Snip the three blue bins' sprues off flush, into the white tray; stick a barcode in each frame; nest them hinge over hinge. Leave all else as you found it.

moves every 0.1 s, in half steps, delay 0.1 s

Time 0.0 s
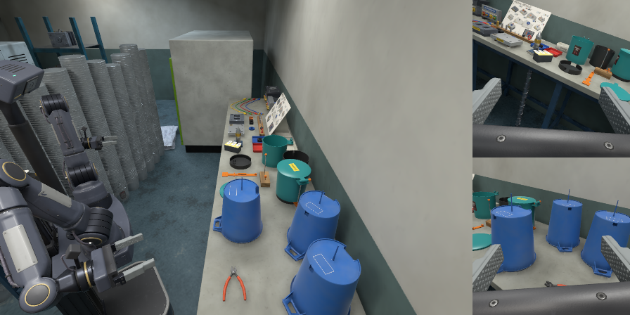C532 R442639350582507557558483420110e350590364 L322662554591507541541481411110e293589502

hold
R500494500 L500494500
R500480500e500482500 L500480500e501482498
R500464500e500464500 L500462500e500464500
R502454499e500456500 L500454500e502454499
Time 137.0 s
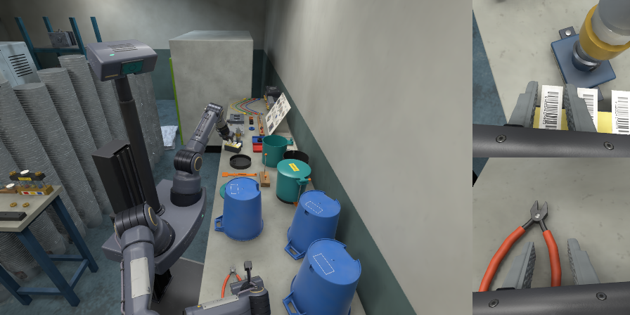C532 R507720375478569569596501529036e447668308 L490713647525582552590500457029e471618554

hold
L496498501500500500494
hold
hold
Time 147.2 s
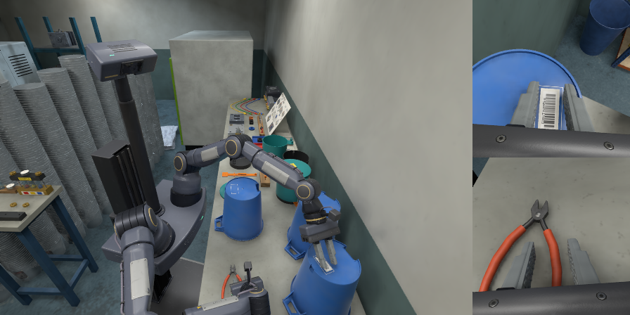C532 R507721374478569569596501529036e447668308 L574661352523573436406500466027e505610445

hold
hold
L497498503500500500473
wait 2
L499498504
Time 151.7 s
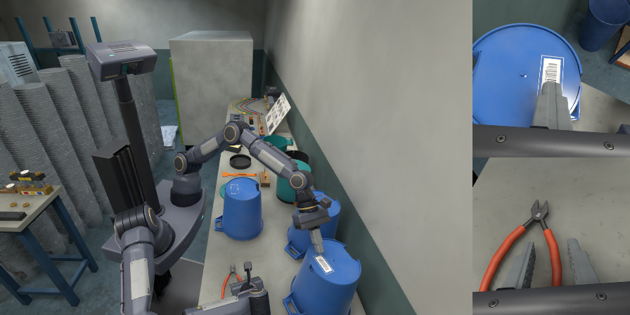C532 R507721374478569569596501529036e447668308 L570660366521575437407495463000e502599458

L471512600504486522500
L468518610505486524500
L466520610506486525500
L466522610506486527500
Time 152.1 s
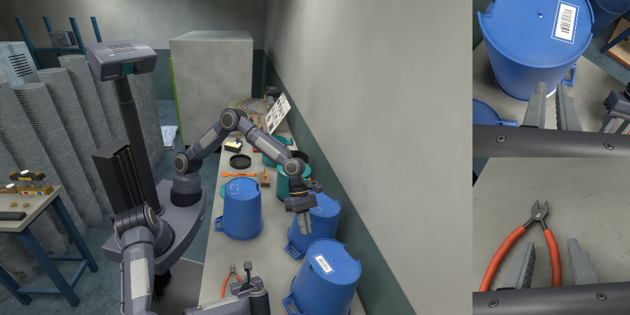C532 R507720374478569569596501529036e447668308 L563663389514580442414481453025e498591472

L466522610506488525500
L468522610506488525500
L466522610506486525500
L466522610506486527500
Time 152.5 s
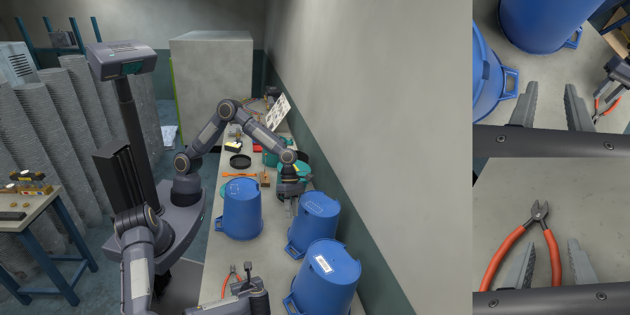C532 R507721374478569569596501529036e447668308 L556668412504584445424467444029e494586484

L467520612506486527500
L467522612506486525500e486496550
L466520608505486524500
L468520610505484524500
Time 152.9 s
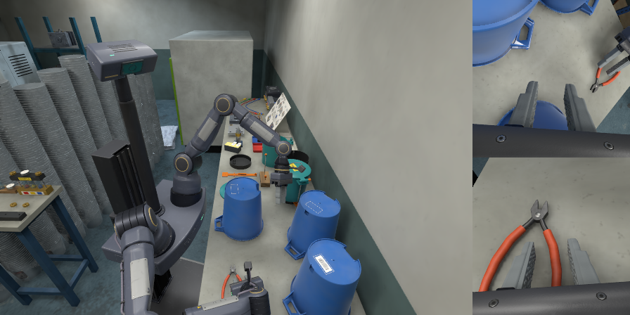C532 R507721374478569569596501529036e447668308 L550673433495585448436457436029e491585493

L472520609504480520500
L474520610504476513500
L479518611502470508500
L481518612502468506500
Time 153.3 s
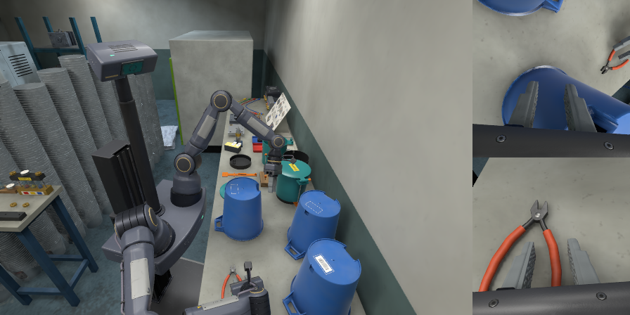C532 R507720374478569569596501529036e447668308 L544677456493586449454452426029e486583501

L481520612503466503500
L483520610503466503500
L483518611503466503500
L481518610503466503500
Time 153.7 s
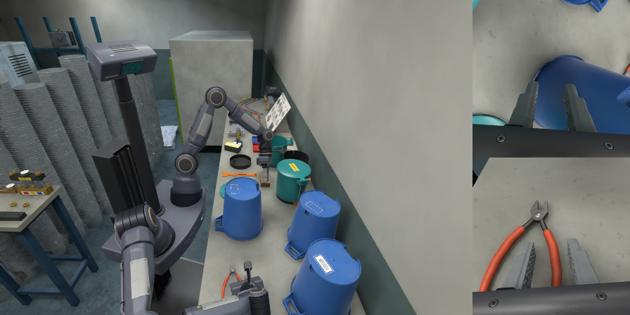C532 R507720374478569569596501529036e447668308 L540682484505586450479452415029e477581509

L481518610503468503500
L481518612501468504500
L483518611501466504500
L482518608503466503500
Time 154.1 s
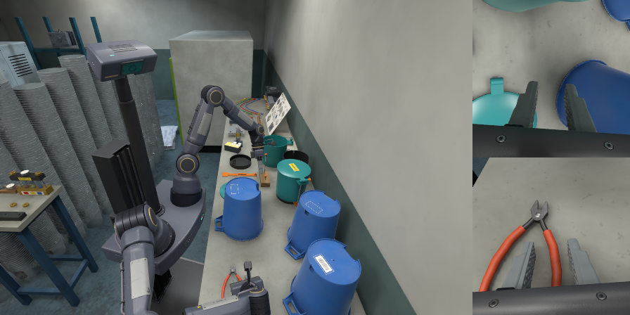C532 R507720374478569569596501529036e447668308 L536686507515587453502452412029e474581513

L481520612503466503500
L481520610503468503500
L481520612503466503500
L479518613503466503500
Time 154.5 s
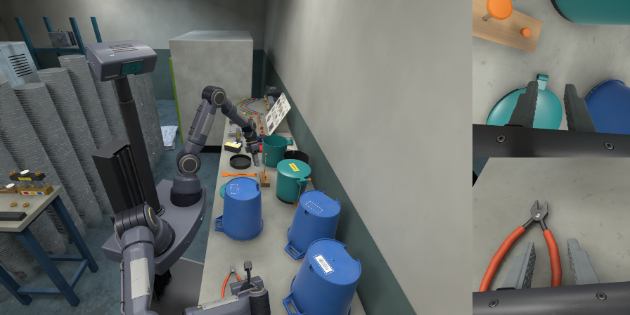C532 R507720374478569569596501529036e447668308 L532690529522588459523454414029e475583516

L477518611507468502500
L476518609511470501500e506518527
L471516613516472499500
L468516616522472498500
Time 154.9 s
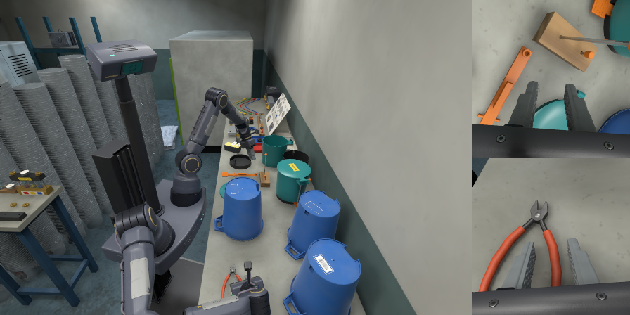C532 R507720374478569569596501529036e447668308 L527695556531591473545461420029e478588523

L467516614525472499500
L467514612525474499500
L466514610525476499500
L463514615525474499500
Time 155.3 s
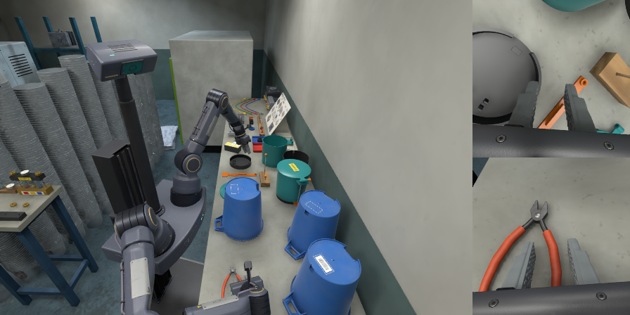C532 R507720374478569569596501529036e447668308 L521698578535594493559472424029e478591527

L464514617525472499500
L465512613524474497500
L463512613524474497500
L463512613525474499500
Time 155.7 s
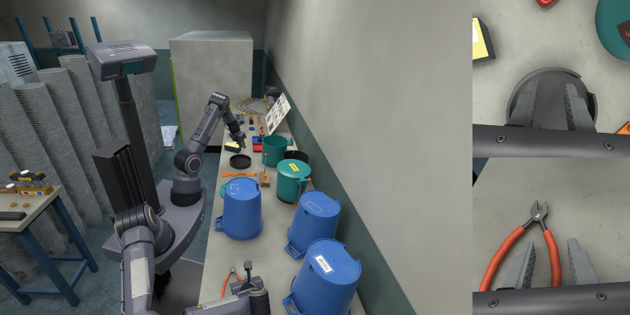C532 R507720375478569569596501529036e447668308 L513701603535592516573485433029e480597533

L464512611525474499500
L463512613525474499500
L462512611524474497500
L465510600522476498500
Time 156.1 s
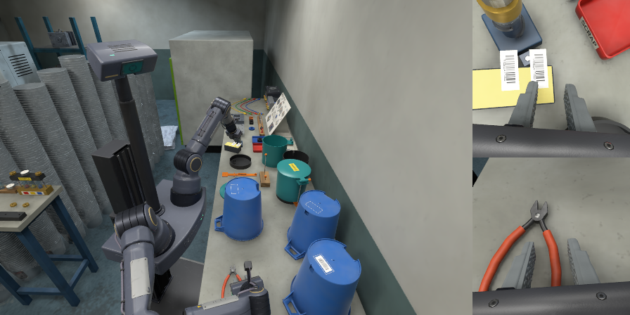C532 R507720375478569569596501529036e447668308 L504704631529586541586496449029e481608543

L473506577518480499500
L484502551512488498500
L494500523506494498500
hold
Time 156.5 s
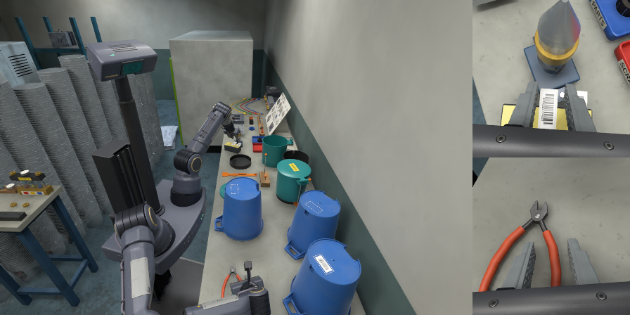C532 R507720375478569569596501529036e447668308 L500706643525582551591499457029e482615547

L498496499502500499500
L498496499
hold
hold
hold
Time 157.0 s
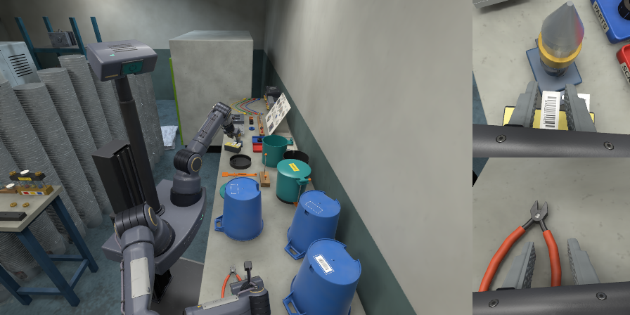C532 R507720375478569569596501529036e447668308 L500706643525582552591500458029e482615547

L499498496
L498498494
hold
hold
L498502499
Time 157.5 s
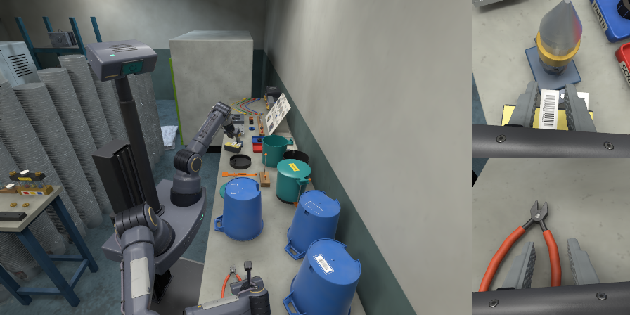C532 R507720375478569569596501529036e447668308 L500706642525582552591500457029e482614547

L498508499
L498516499
L496520499
L496522499501500502500
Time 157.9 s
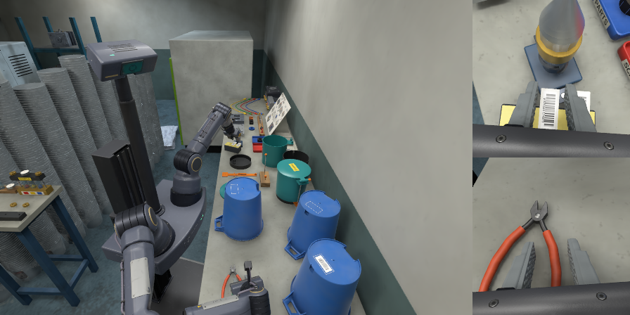C532 R507720375478569569596501529036e447668308 L500708642525582552591500457029e482615547

L497522497
L499516498
L498510499
hold
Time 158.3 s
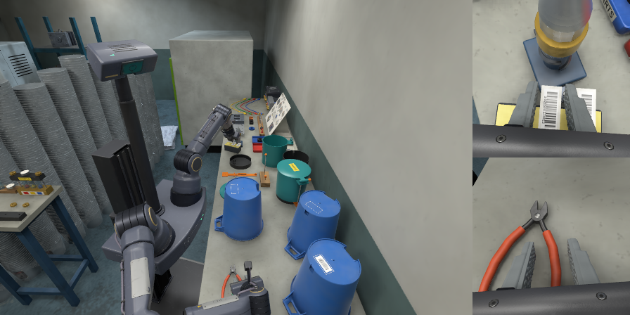C532 R507720375478569569596501529036e447668308 L500713642524582552590500457029e482618549

L498502499
hold
L498498499500500500490
hold
hold
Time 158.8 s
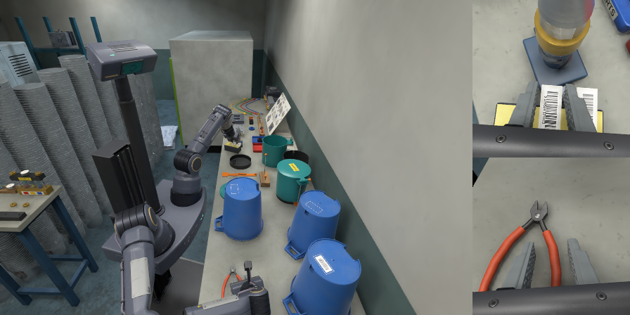C532 R507720375478569569596501529036e447668308 L500713642524582552590501457029e482618549

hold
hold
L498498501
L498498501499500498494
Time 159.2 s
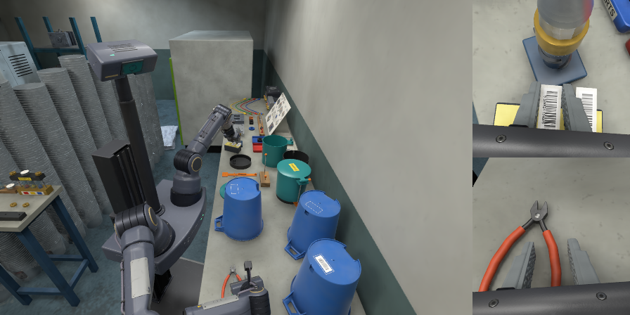C532 R507720375478569569596501529036e447668308 L500713642524582552590501457023e482618549

hold
L498494499504500499500
L498490499508500498500
L499482496
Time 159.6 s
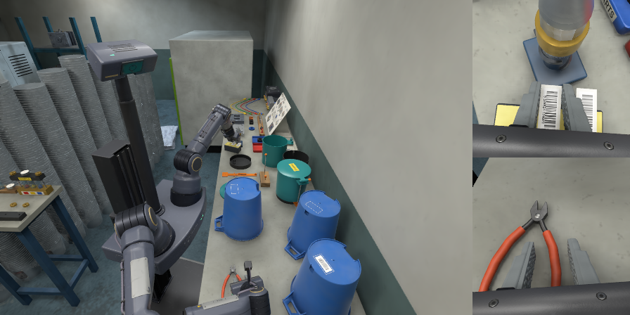C532 R507720375478569569596501529036e447668308 L500713642525581553590500457023e481618549

L500470494
L506466479494506502500
L515464458487514506500
L522468435484522509500
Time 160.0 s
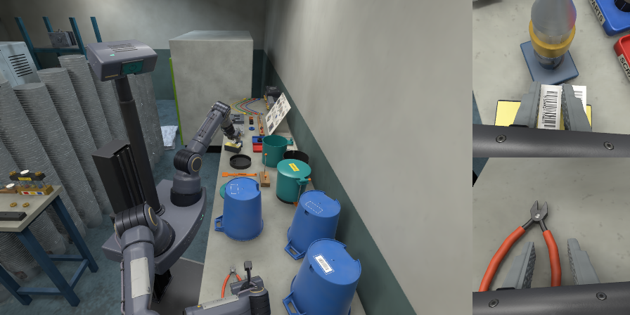C532 R507720375478569569596501529036e447668308 L502706638526583550588500453023e481612545

L530474412484528509500
L534480398484532509500
L536480395484534509500
L537480393482536510500
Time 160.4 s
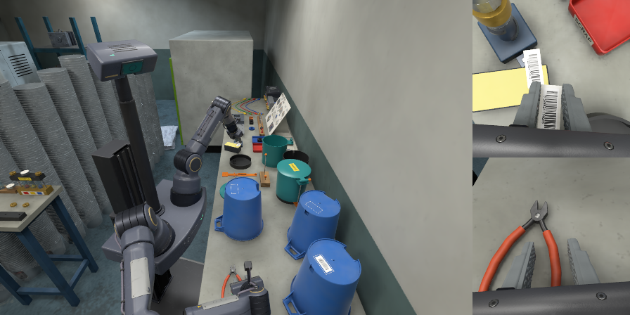C532 R507720375478569569596501529036e447668308 L509701617530589533575499434023e482601537

L535480394482536510500
L535480394482536510500e494464464
L536480395484534509500e492468467
L537480393484534509500
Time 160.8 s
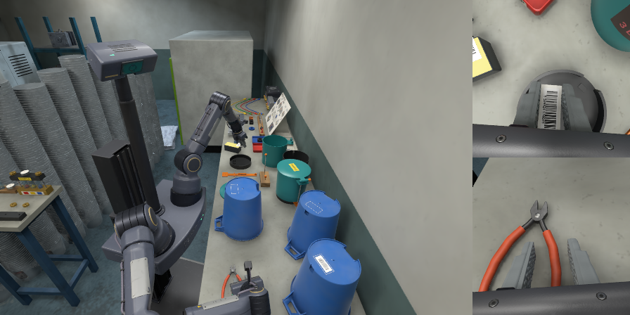C532 R507720375478569569596501529036e447668308 L517697595530595514556495417023e481593528

L534480396482534510500
L533478394482534510500
L531478395483534507500
L529476389482534503500
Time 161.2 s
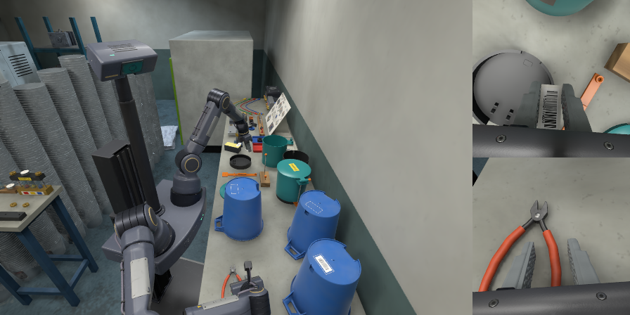C532 R507720375478569569596501529036e447668308 L525693572524597495534487407023e480588521

L527474388483534499500
L525474386483532499500
L523474389483532499500
L523474389482532497500
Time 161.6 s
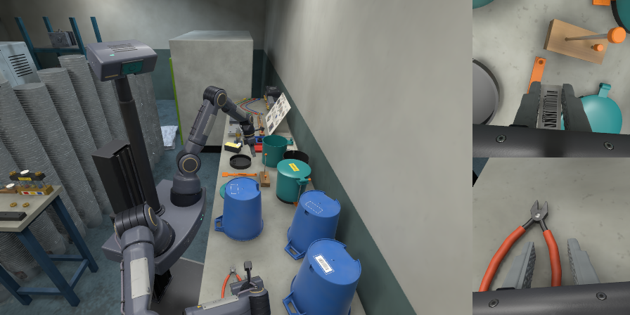C532 R507720374478569569596501529036e447668308 L531688547521595478510475404023e476583516

L523474389482532497500
L523472389482532497500
L523472387481534499500
L523472387481532499500
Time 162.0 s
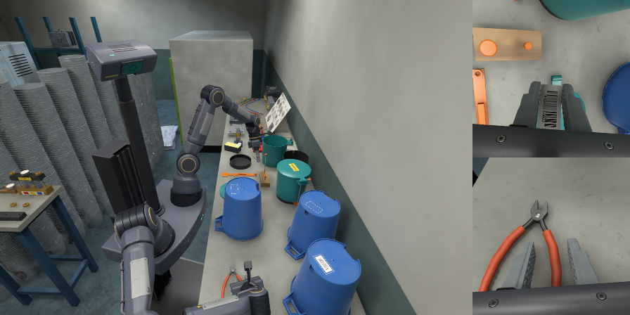C532 R507720374478569569596501529036e447668308 L537682523515591461486463408023e474581513

L523474389482532497500
L521474389484532496500
L522472391486530494500
L526472390489526491500
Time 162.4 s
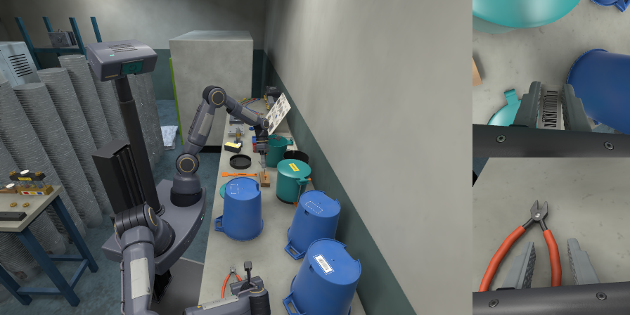C532 R507720374478569569596501529036e447668308 L542677499506585448464453419023e477581511

L528474391493522483500
L529474393499516477500
L530474397502512472500
L533472394503512470500
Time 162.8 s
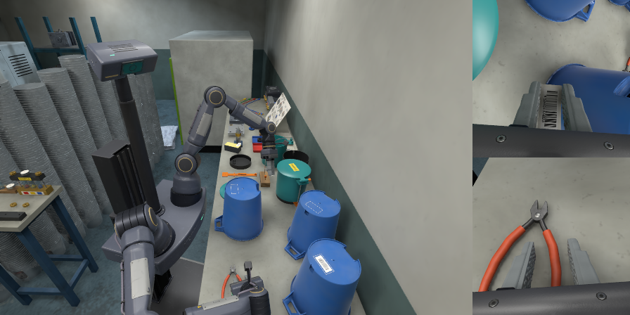C532 R507720374478569569596501529036e447668308 L549671475512583446447459426023e476580507

L532472397504512472500
L533472394503512470500
L532474397503510470500
L532474397503510470500
